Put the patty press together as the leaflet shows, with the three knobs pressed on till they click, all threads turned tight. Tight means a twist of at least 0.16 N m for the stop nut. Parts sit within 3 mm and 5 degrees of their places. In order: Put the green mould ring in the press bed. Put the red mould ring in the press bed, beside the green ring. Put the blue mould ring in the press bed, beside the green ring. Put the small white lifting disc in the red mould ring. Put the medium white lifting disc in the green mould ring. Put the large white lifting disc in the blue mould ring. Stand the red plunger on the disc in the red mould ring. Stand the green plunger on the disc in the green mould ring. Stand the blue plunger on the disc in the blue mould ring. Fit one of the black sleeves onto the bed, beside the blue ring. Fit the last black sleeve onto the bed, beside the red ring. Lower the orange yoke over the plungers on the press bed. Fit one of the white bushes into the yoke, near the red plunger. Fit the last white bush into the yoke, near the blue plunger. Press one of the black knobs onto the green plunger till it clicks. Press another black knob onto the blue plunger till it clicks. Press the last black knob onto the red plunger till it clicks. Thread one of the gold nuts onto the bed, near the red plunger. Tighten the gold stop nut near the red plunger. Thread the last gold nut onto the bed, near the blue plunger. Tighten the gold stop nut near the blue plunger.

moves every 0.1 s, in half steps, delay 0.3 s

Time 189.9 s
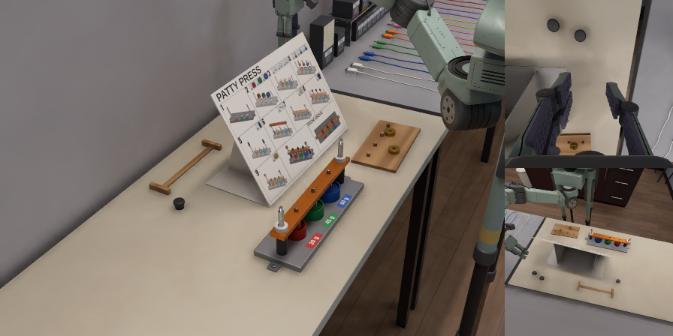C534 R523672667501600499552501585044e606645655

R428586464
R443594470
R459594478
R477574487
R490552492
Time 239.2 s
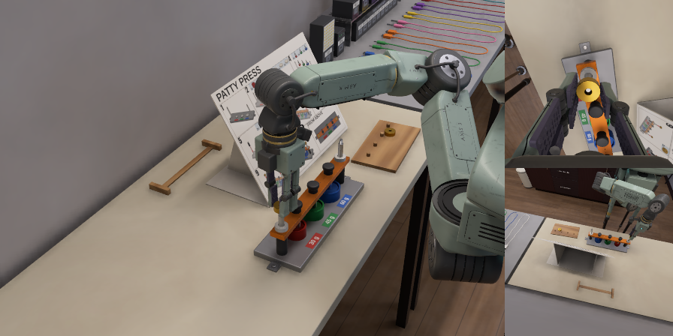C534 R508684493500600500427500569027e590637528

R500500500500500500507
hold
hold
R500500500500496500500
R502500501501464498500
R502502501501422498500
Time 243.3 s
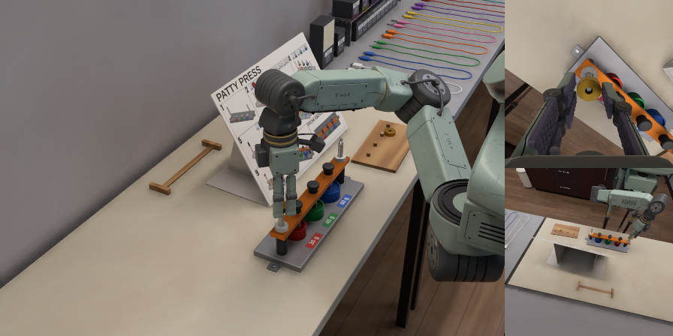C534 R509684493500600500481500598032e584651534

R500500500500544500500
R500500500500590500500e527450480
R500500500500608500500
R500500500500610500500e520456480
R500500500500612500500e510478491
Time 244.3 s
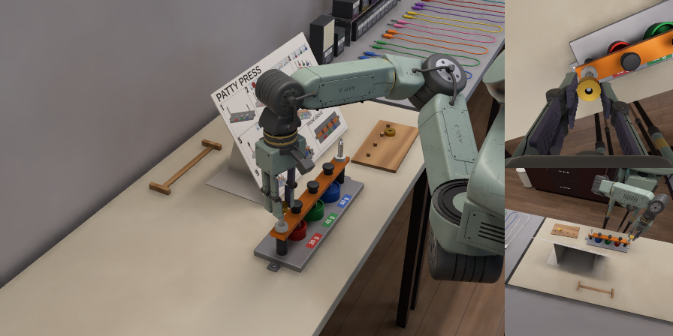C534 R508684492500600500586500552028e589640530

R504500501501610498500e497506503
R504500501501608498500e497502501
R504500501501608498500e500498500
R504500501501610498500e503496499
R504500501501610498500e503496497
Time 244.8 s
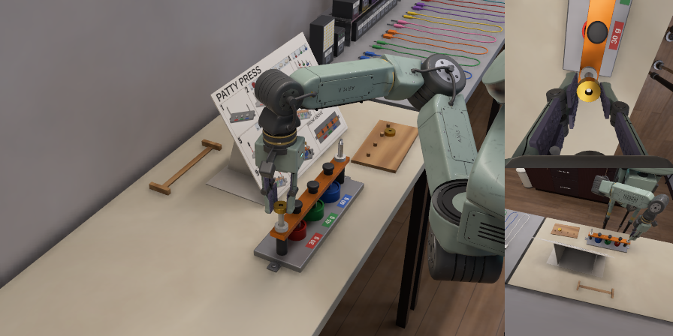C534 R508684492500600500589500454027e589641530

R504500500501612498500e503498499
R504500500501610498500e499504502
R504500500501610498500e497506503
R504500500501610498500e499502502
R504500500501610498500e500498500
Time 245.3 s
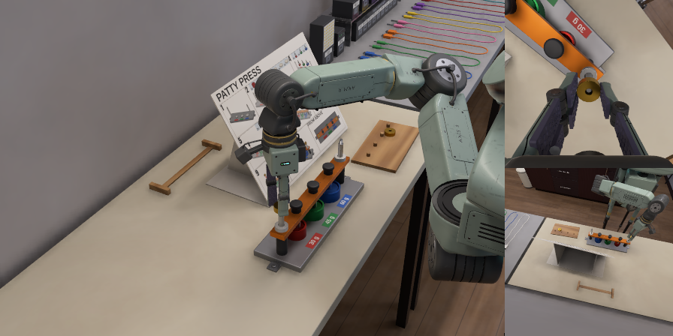C534 R508684492500600500519500402027e589640529

R504500500501610498500e503496499
R504500500500610500500e505496498
R504500500500610500500e503498499
R504500500499608497500e497506503
R504500500499608497500e494508504
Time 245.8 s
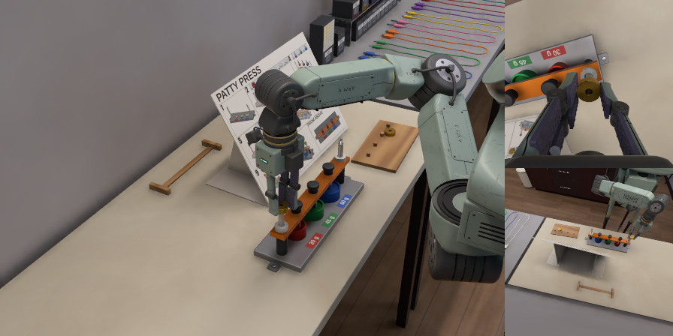C534 R508684493499600500420500440027e589640530

R504500500501610498500e501494496
R504500500501610498500e509476486
R504500500498602499500e508482490
R504500501498566499500
hold
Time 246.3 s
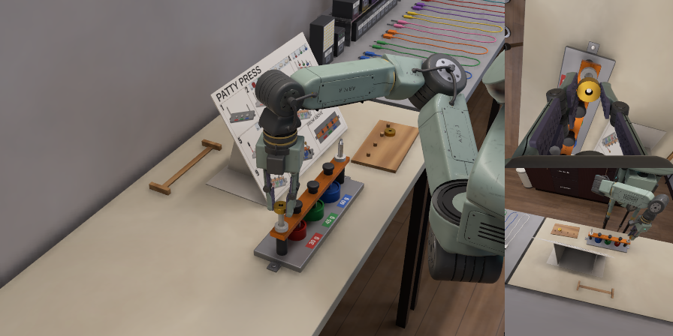C534 R508684493499600500407499536027e589640530

R503500499501504498500
hold
hold
R500500500500500500500
hold
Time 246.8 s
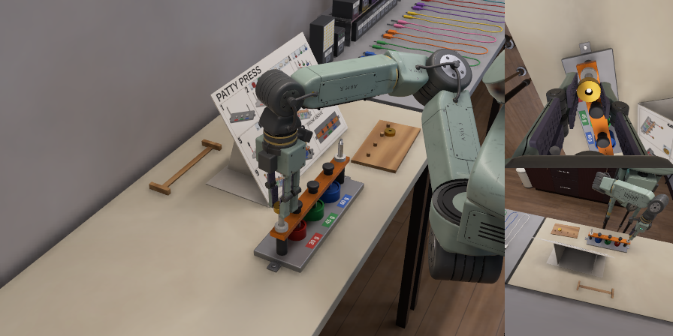C534 R508684493499600500428499569027e591637528

hold
hold
R500500500500500500508
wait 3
R500500500500496500500
R502500501501462498500
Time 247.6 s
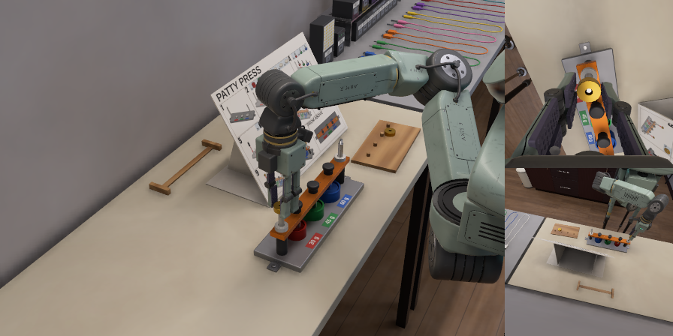C534 R508684493499600500428499570034e591637528

R502500501501418498500
R502500501500394500500e472560528
R500500500500390500500
R501500498500390500500e482530513
R500500500501392498500e492508503
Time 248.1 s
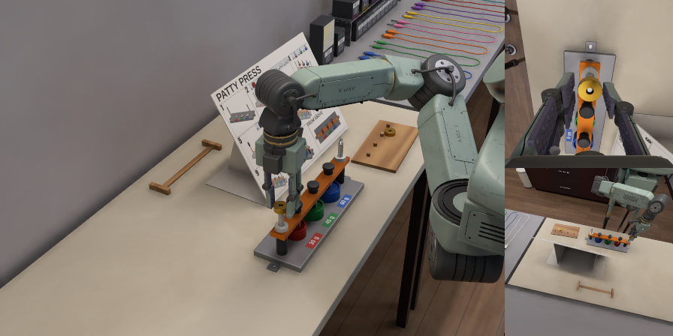C534 R509684493500600500411500546035e589641530

R500500500501390498500e497502501
R500502500500390500500e501498498
R500500500500388500500e502500501
R500500500500390500500e499504502
R500500500500390500500e503498499
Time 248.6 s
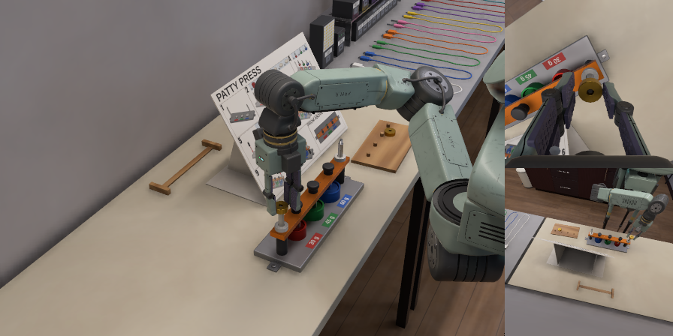C534 R509684493500600500413500450035e585649533

R500500500500390500500e500500500
R500500500500392500500e499502502
R500500500500390500500e502500501
R500500500500388500500e500500500
R500500500500390500500e496504500
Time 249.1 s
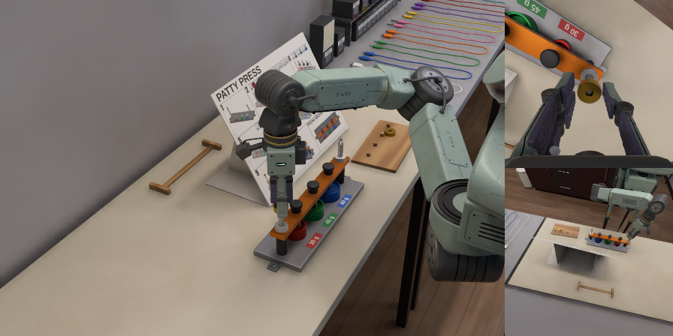C534 R509684493500600500497500400035e585649533

R500500500500390500500e501498498
R500500500500388500500e506490496
R500500500500390500500e500500500
R500500500500388500500e497502501
R500500500500390500500e501496498
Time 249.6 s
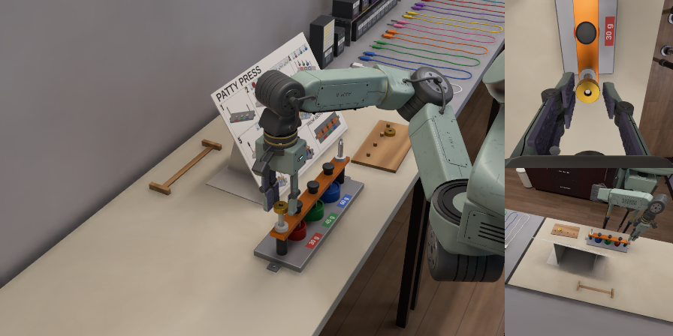C534 R509684493500600500588500453035e585649533

R500500500500390500500e497504501
R500500500500388500500e496504500
R500500500500390500500e501492496
R500500500501392498500e500498500
R500500500500392500500e497504501
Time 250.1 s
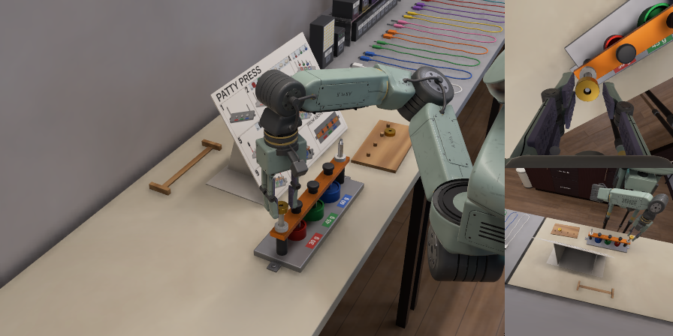C534 R509684492500600500586500551035e585649534

R500500500500388500500e492516505
R500500500500394500500e495508502
R500500500500426500500
R500500500500470500500
Re501496498
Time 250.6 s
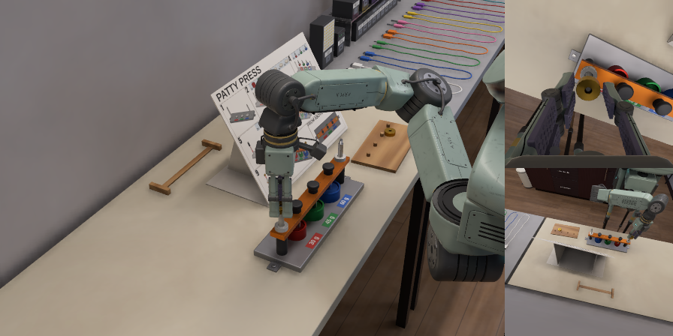C534 R509684493500600500513500599035e584650534

R500500500500500500489
hold
hold
hold
hold
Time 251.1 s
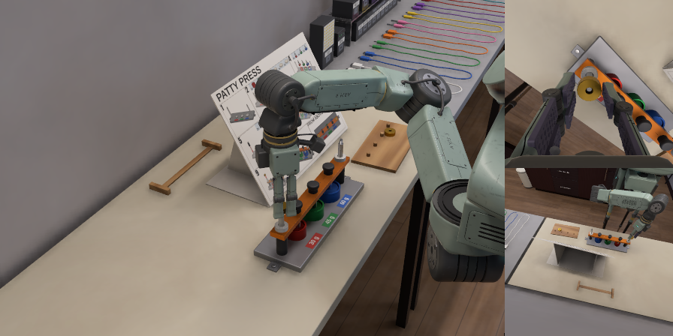C534 R509684492500600500480500598034e584651534

hold
R501500498500546500500
R501500498500590500500
R501500498500610500500e529438475
R500500500500608500500e520456480
R500500500500610500500e508480490
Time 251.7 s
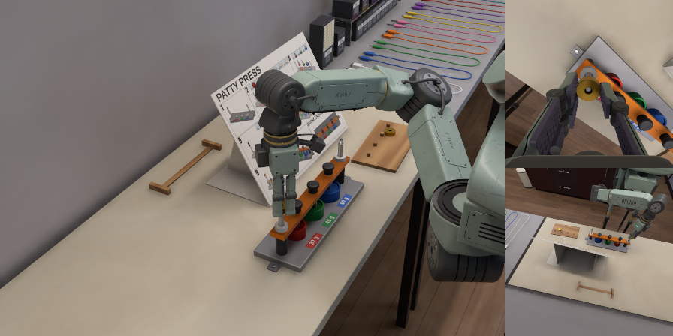C534 R509684493500600500483500599027e585649533

R500500500500608500500e501498498
R500500500500610500500e499504502
R501500503500612500500e497508503
R501500503500610500500e503496499
R501500503500610500500e503496499
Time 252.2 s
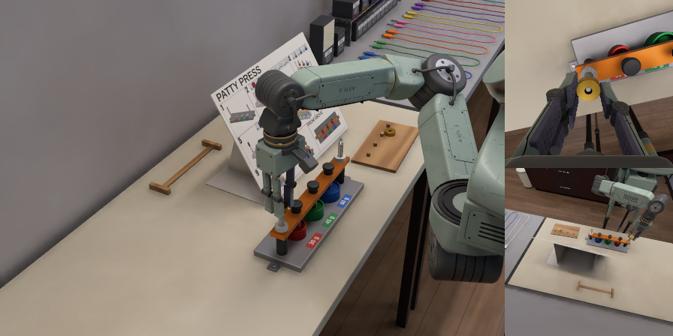C534 R509684492500600500580500561027e589640530

R501500503500610500500e500500500
R503500503501610498500e500500500
R503500503501610498500e502500501
R503500503501612498500e499504502
R506500502501610498500e503496497
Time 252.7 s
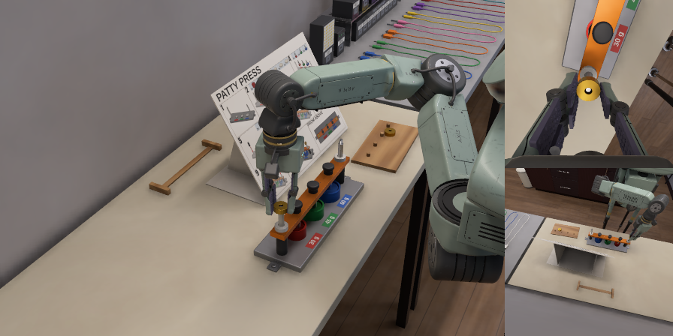C534 R508684492500600500597500474027e589641530

R506500502501610498500e504492495
R506500502501610498500e500500500
R506500502501610498500e497506503
R506500502501612498500e497502501
R506500500501612498500e500498500
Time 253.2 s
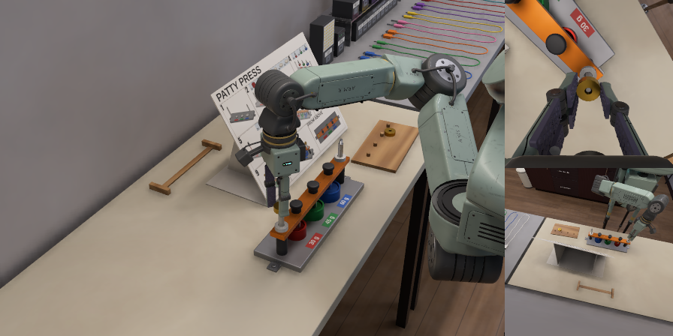C534 R508684492499600499519500402027e589640530

R506500500499608497500e501496498
R506500500499610497500e501496496
R504500500499612497500e501498498
R504500500501610498500e497502501
R504500500501610498500e497504503
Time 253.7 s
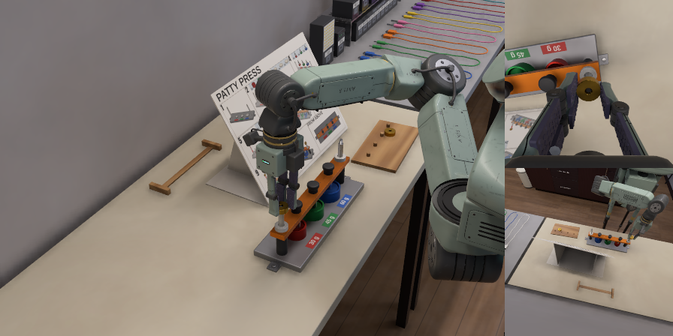C534 R508684493499600500434499425027e589640530

R504500500499610497500e503494497
R505500498498612499500e511478489
R505500498500604500500e507484492
R503500499501564498500
R503500499499524497500
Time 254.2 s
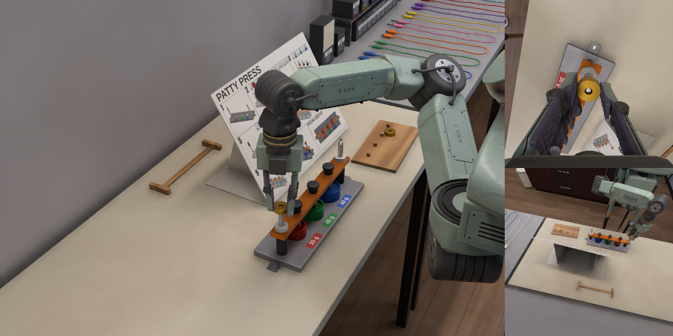C534 R508684493500600500403500526027e589640530

hold
hold
R500500500500500500500
hold
hold
